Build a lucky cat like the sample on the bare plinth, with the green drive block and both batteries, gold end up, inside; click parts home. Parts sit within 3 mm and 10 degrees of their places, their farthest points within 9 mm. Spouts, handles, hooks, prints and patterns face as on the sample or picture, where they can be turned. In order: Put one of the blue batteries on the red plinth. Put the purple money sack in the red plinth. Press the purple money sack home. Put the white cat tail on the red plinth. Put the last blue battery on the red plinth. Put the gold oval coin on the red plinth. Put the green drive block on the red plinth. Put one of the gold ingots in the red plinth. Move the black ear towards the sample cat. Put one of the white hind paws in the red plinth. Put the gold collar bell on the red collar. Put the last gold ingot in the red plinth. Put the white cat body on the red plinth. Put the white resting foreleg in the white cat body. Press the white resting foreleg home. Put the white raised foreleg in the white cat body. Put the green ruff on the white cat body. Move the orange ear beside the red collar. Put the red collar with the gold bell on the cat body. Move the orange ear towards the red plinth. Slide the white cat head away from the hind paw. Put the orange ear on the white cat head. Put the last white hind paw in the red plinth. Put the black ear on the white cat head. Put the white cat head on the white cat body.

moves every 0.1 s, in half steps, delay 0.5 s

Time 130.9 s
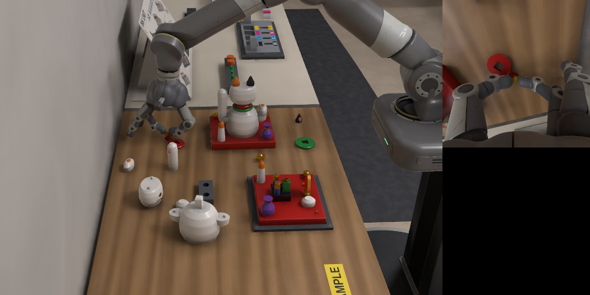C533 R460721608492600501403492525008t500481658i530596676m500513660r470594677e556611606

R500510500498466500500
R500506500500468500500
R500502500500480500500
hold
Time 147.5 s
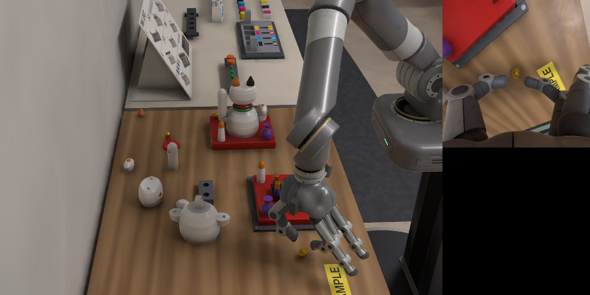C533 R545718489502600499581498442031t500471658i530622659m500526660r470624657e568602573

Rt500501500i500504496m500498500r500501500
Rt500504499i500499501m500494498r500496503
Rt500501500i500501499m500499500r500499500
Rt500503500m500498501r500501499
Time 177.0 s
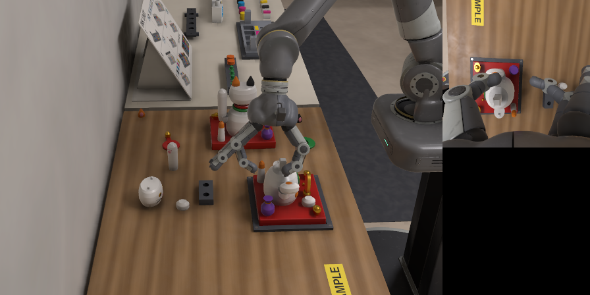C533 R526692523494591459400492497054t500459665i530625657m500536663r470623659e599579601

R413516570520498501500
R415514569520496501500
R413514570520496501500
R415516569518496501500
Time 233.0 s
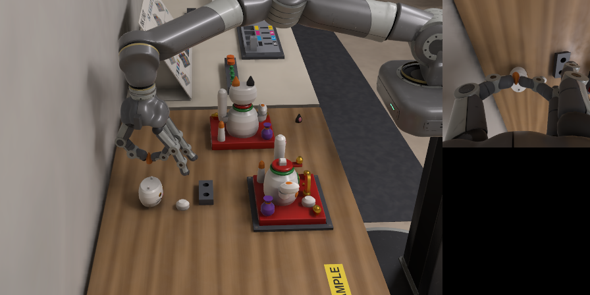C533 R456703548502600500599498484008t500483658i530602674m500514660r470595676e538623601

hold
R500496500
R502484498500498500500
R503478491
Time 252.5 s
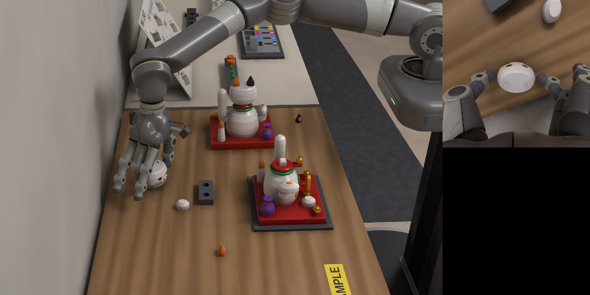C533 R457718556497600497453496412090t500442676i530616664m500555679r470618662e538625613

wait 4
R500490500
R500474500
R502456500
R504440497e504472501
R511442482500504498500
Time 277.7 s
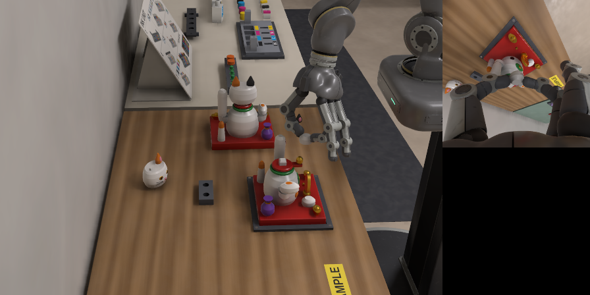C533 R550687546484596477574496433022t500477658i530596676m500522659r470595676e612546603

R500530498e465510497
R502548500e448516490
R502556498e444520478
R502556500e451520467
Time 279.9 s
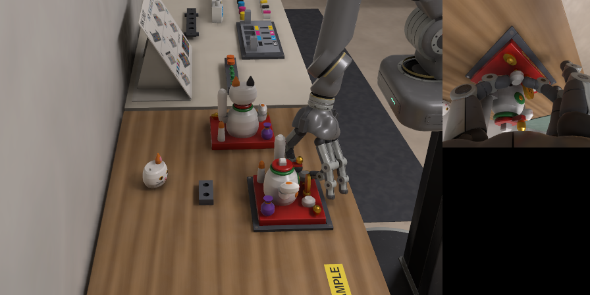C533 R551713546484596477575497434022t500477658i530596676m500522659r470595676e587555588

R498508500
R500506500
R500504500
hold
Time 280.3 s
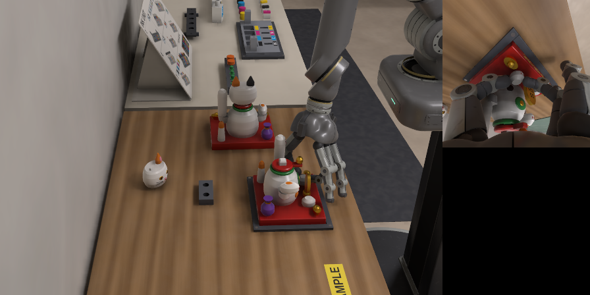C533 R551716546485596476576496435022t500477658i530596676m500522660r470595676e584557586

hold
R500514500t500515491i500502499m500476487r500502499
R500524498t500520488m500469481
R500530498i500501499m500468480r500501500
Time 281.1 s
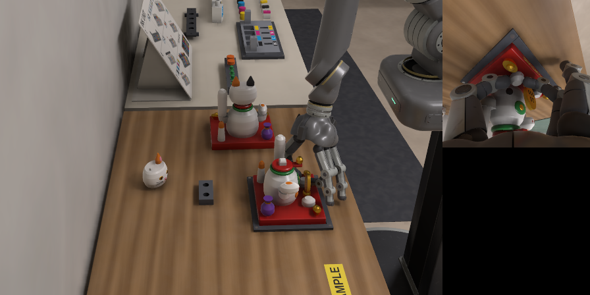C533 R551719545484596476576496435022t500477657i530595676m500523659r470595676e583558582

hold
R500510500t500511496m500482494
R502494500t500500501m500498501r500500499
R500494502t500498499m500501500
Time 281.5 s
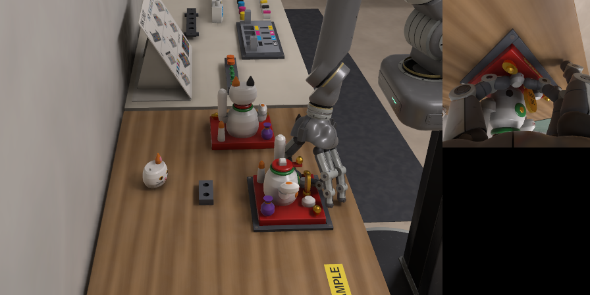C533 R551720545484596476575496434024t500477655i530595676m500524656r470595676e583559578

R500492500m500501499
R500480500t500499499r500501500
R500466500t500497501i500510495m500500501r500510496
R498460502t500497501i500518490m500501502r500517491
R498460502t500496502i500520489m500502503r500520488
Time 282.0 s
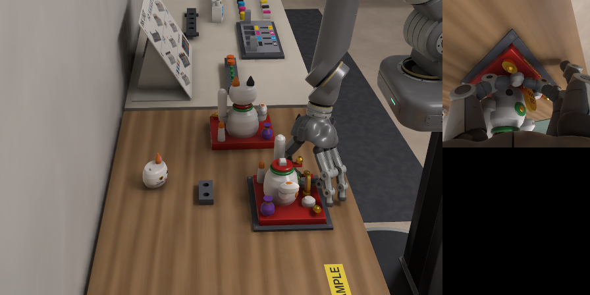C533 R551719545485596476575496434023t500477657i530595676m500523657r470594676e584558581

R498460500i500515491m500502502r500518488e522486553
R500460500i500512492r500514490e528486540
R502458500i500509493m500501501r500509493
R500450500m500501501r500505496e542484538
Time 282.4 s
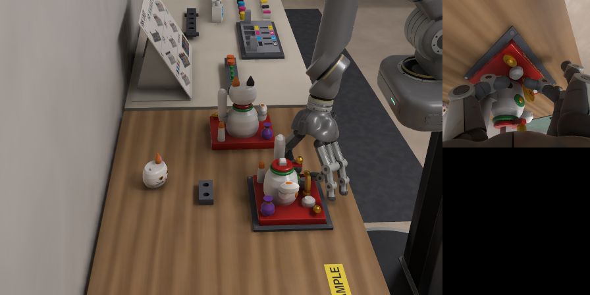C533 R551713545484596476576496435026t500475656i530599674m500524657r470599674e585556588

R500444500i500504496e553482529
R500442500500500500500e558482520
R499450506r500501499e554482512
R498458512e551486505
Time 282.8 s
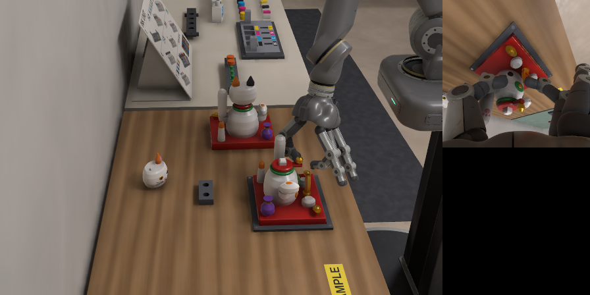C533 R551705546484596476576496435030t500472657i530618663m500525659r470619662e591552600

R498472529500502498500i500503497e543490506
R496492557504506497500i500503497e531494516
R494510584505510495500e515500522
R489522603507514493500i500503497e502504524
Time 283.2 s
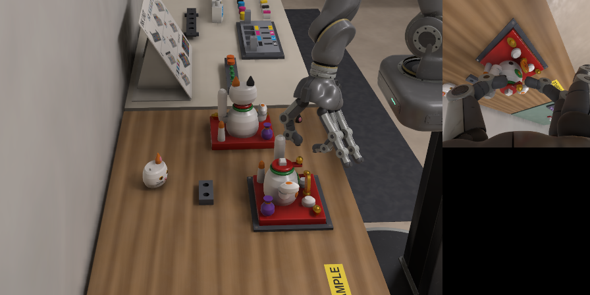C533 R551692546484596477576497435031t500472658i530621660m500526660r470624657e603548606

R492530610509518493500i500503497e491504524
R496532612509518493500i500503497e489504524
R500532611509518493500i500506494e491506522
R505532613509518493500
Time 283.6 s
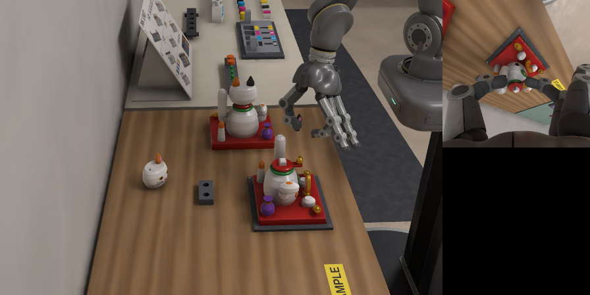C533 R550687555485597479573497432032t500471658i530619662m500526660r470625657e612546608

R509530614511518490500
R513530613511518490500
R516532611509518491500
R524532610509518491500
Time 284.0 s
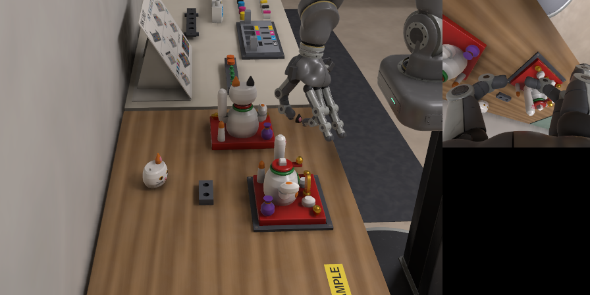C533 R549694580488598485564496423032t500471658i530617663m500526660r470625657e611547614

R526532607511518490500
R523536602509516493500
R515540587507512493500
R507542564505508495500
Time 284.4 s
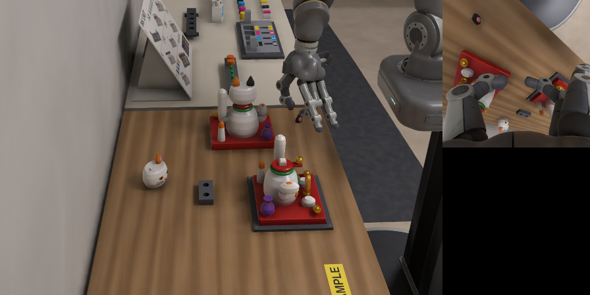C533 R552701604494599492553496415032t500471658i530619662m500526660r470625657e609549622

R504538538
R500526516
R499514504
hold
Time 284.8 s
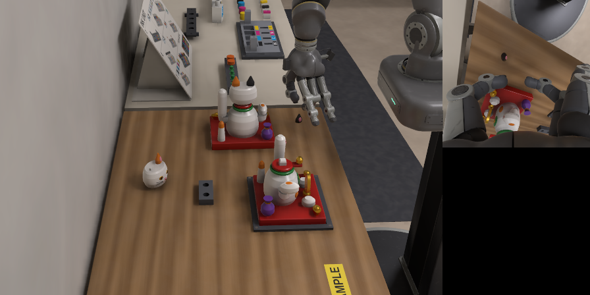C533 R557709627499600496542497409032t500471658i530619662m500526660r470625657e607553631

R500500500
hold
hold
hold
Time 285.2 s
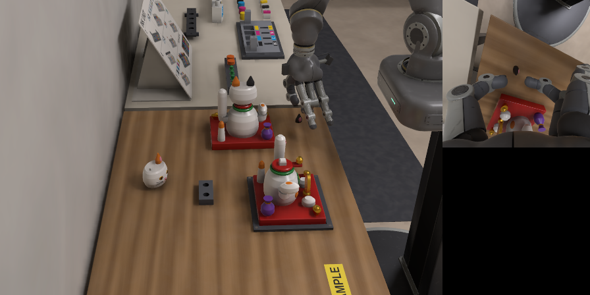C533 R558716634501600498540497408032t500471658i530619662m500526660r470625657e601558638

R500522500500496500500t500505500m500495500
R500542498500492500500
R500542498500494500500
R500528500t500501500i500505495m500498499r500499501
R500514500t500501500i500506495m500499500r500500501
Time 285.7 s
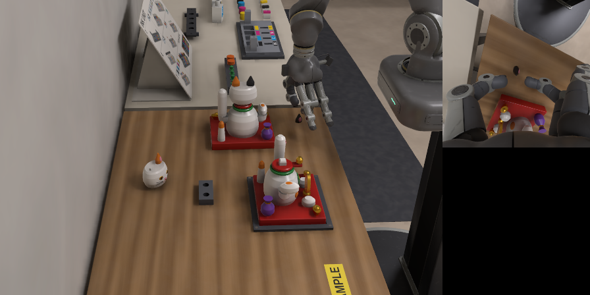C533 R558716634501600498540498408032t500471658i530619662m500526660r470625657e600558637

Rt500500499i500505495m500497499r500499501
R500500500t500503498i500502499m500492497r500495504
Rt500501500i500503497m500498500r500499500
Rt500503501m500498501r500503497
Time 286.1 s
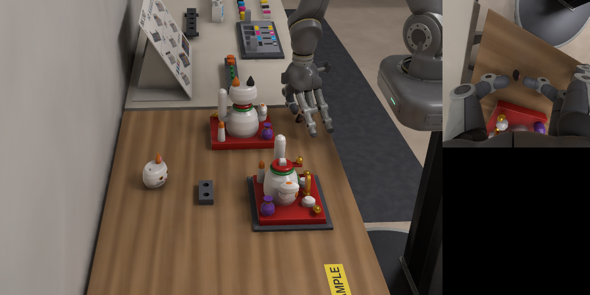C533 R558723634501600498544498410023t500475658i530619662m500522660r470625657e593562639

Rt500504501m500497502
hold
Rt500505500m500495500
Rt500505500m500495500
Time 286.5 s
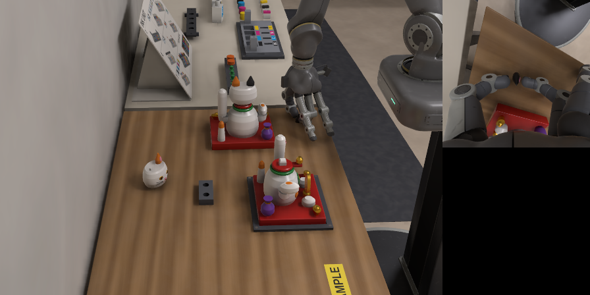C533 R558725634501600498544498410019t500476657i530622659m500519659r470622659e591563639

Rt500501500m500498500
Rt500501499i500499501m500496498r500503498
Rt500503497i500493506m500492495r500499501
R500498500t500506496m500489493r500494504
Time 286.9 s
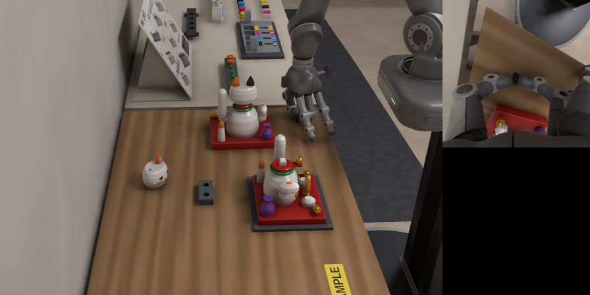C533 R558725634501600498544498410012t500480658i530624657m500515660r470621661e591563639

R500482500i500492506r500492506
R500462500t500508496i500492506m500488494r500492506
R498434498500498500500i500492506r500492505
R495410495500496500500i500492505r500492505
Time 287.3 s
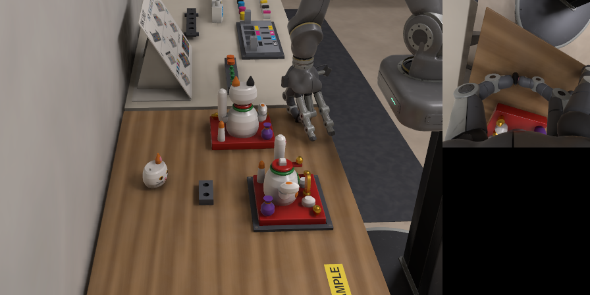C533 R558725634501600498544498410009t500482658i530624657m500513661r470621660e591563639

R492396487500492500500i500492505r500492505
R487392480500490498500i500492505r500492505
R477394471500488498500i500492505r500492505
R470402462498486498500i500492505r500492504
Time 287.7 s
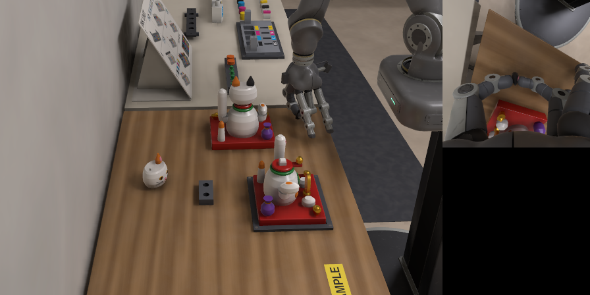C533 R558721634501600499544498410008t500481658i530616664m500513660r470615665e596560639

R464420451498486498500
R455436442498486500500i500496502r500495502
R445454431498486500500r500496502
R440470420498486500500
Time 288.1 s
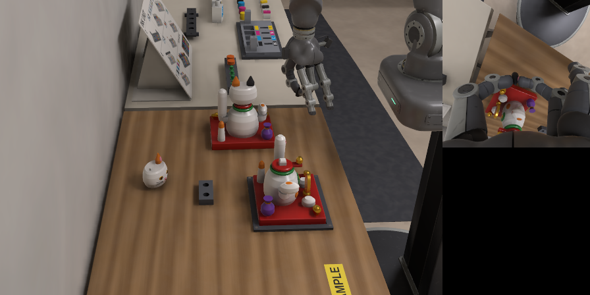C533 R556699632501600499548499412008t500482658i530606670m500513660r470605671e613550627

R434490413498484500500
R432504411500484500500i500499500
R429514416500486500500
R427520418498486500500
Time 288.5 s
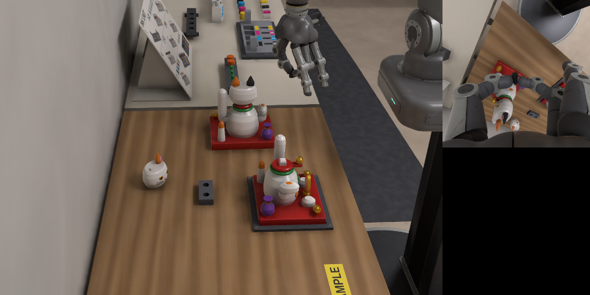C533 R548680621501600499557499418008t500482658i530599675m500513660r470597675e620545611

R421522421498484500500i500498501
R414524424498484502500
R408524427498484502500
R405524431500484502500
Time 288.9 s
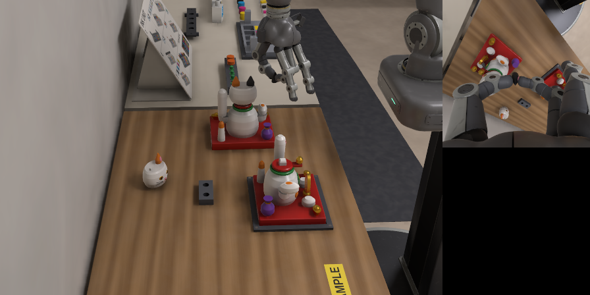C533 R536677605501600499565499424008t500482658i530597676m500513660r470595676e610548617

R401522436500484502500
R398522438498484502500
R396522443498484502500
R395524447500484502500
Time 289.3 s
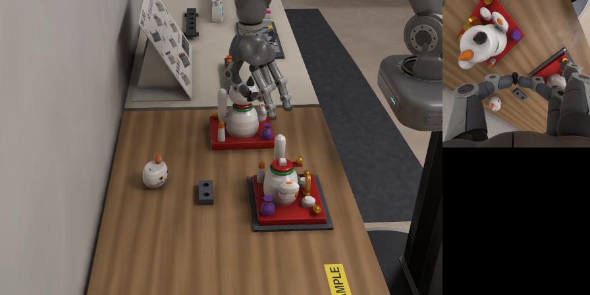C533 R516682585502600499575498434008t500482658i530595676m500513660r470594677e588558623

R393524449500484502500
R393526449498484502500
R400534454499488504500
R409544461501490504500
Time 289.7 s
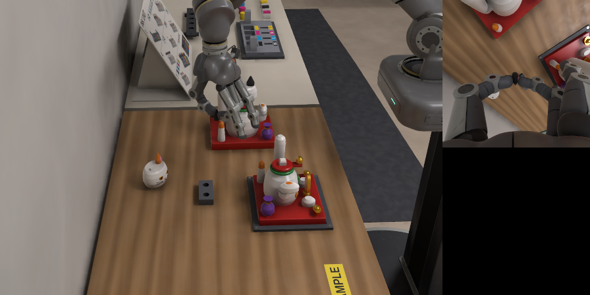C533 R494687570503600499582497443008t500482658i530594677m500513660r470594677e566572618

R433548472
R457552484
R479540495499498504500
R492522501e493516507
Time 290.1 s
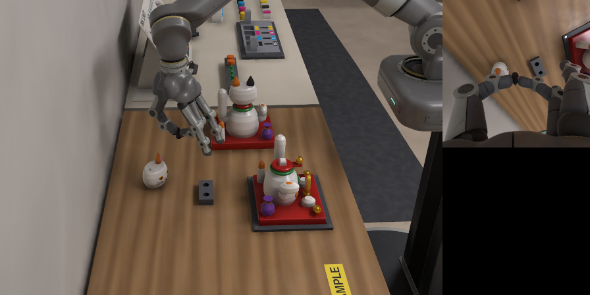C533 R471693558504600499589497454008t500482658i530594677m500513660r470594677e549591606

R496508503498500502500
R498502502
hold
hold
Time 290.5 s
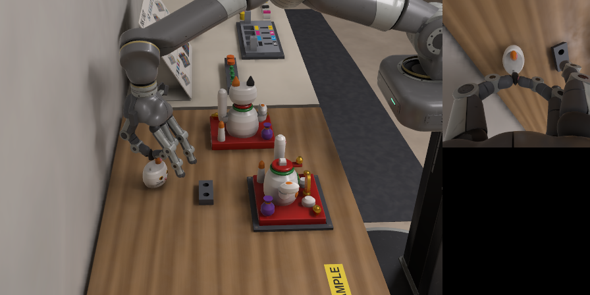C533 R456704551503600500591497458008t500482658i530594677m500513660r470594677e540610593

hold
hold
R502506500494500499500
R504512499490500498500t500509495m500486492
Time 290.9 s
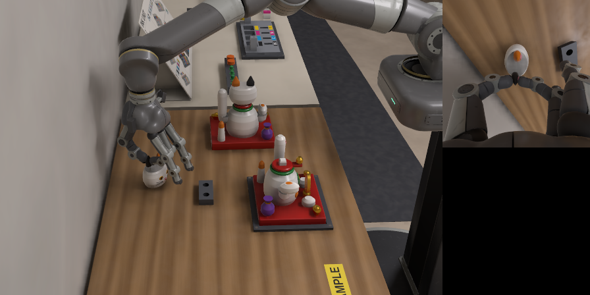C533 R455708551502600500591498458008t500482658i530594677m500513660r470594677e539613594

R504512499t500510494m500485491
R502508498m500484491
R502508498
R500508502
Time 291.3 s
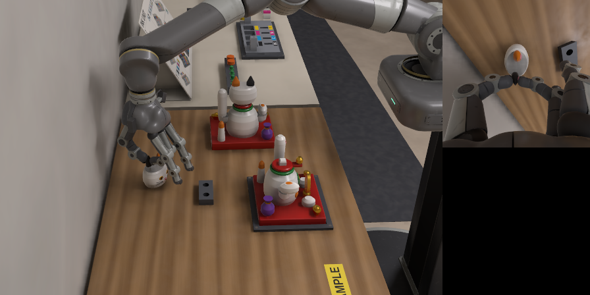C533 R455708551502600499591498459008t500482658i530594677m500513660r470594677e539613594

R500508502
R500506500
R500504500
hold
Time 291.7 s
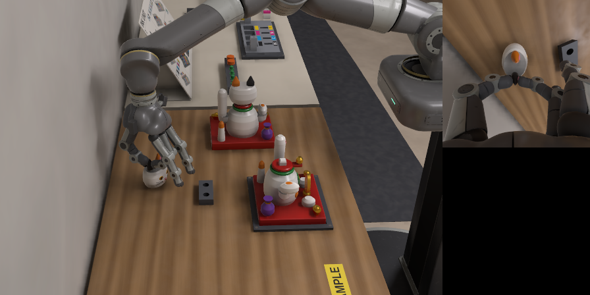C533 R456710551503600495591495459008t500482658i530594677m500513660r470594677e539614596

hold
R500514500t500516491i500503498m500476485r500503499
R500526500t500521487i500502499m500469478r500502499
R500534500i500501499m500469477r500501499
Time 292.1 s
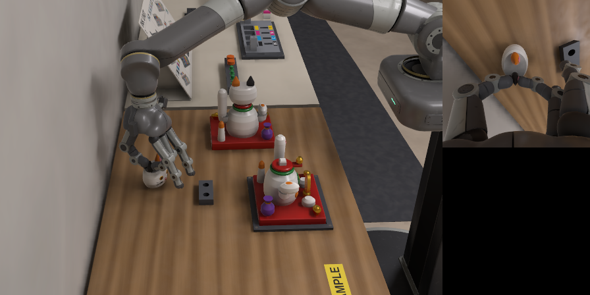C533 R456711551503600495591495459008t500482658i530594677m500513660r470594677e539614596

R502540500500498498500m500468477r500499500
R502542500i500499500
hold
hold
hold
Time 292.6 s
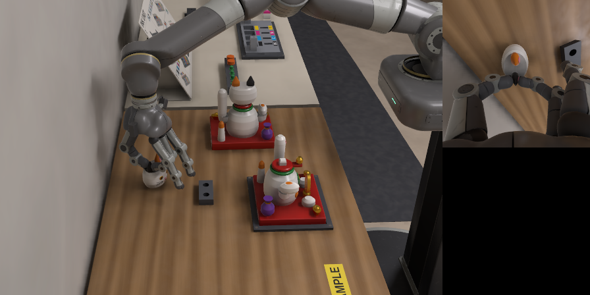C533 R456712551502600495591496458008t500482658i530596676m500513660r470596676e539615596

R504530501
hold
hold
hold
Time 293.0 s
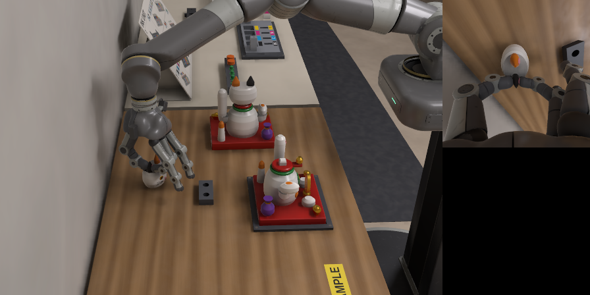C533 R455713551502600494591496459009t500482657i530595676m500514659r470596676e538616596

hold
hold
hold
hold
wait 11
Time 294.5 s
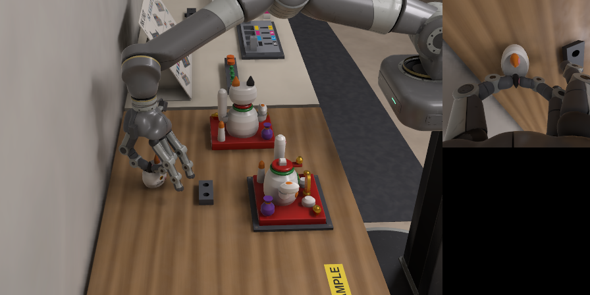C533 R455713551502600494591496459009t500482657i530595676m500514659r470596676e539616596

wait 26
R504510501t500517490m500471482r500499500
R502494502t500507497m500486494
R502492500t500500499m500499500r500501500
R502494500t500498499m500502500r500501500
Rt500497499m500504500
R498496500t500496499m500504499
R500478500t500489501i500512494m500511500r500512494
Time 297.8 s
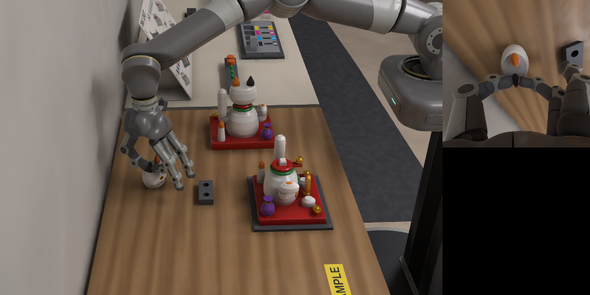C533 R456713551503600494591495459008t500482657i530595676m500514660r470595676e539615596

R502460502t500483503i500520489m500519501r500519489
R506460513504500499500t500481510i500518490m500525514r500519489
R508476525506500497500t500479518i500515490m500518516r500515489
R507494523506500497500i500512491m500513514r500511491
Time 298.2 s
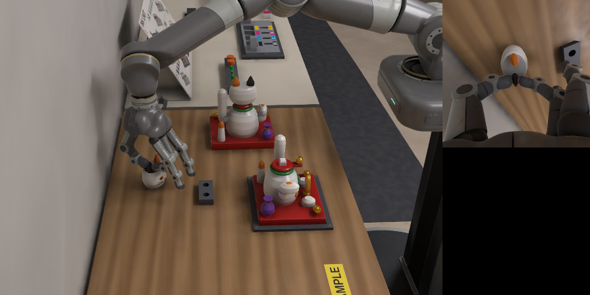C533 R456712551503600494591495459013t500480657i530595676m500516660r470596676e539615596

R507508517i500509492m500505506r500506495
R503508508i500506495r500505496
R500504502r500505496
Rt500501499r500504496
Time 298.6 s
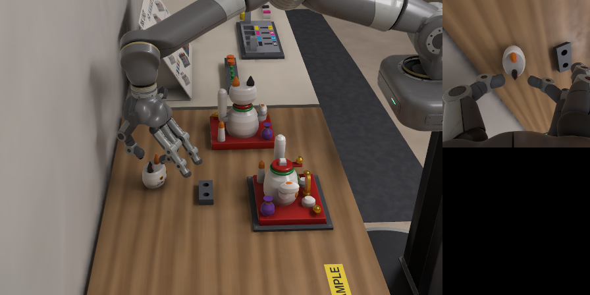C533 R457705553503600496591495459051t500464663i530613666m500537668r470615665e540611597

Rr500503497
Rr500503497
Rr500505496
hold
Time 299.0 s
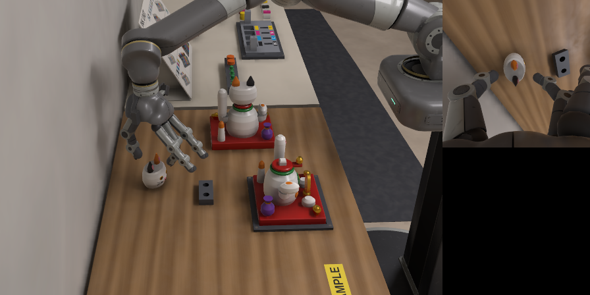C533 R458705556504600498591495459072t500451676i530623658m500546677r470620661e541609598

Rr500503497
R500502500500498500500
R498518500500488500500
R498538498500482500500
R498548498500486500500
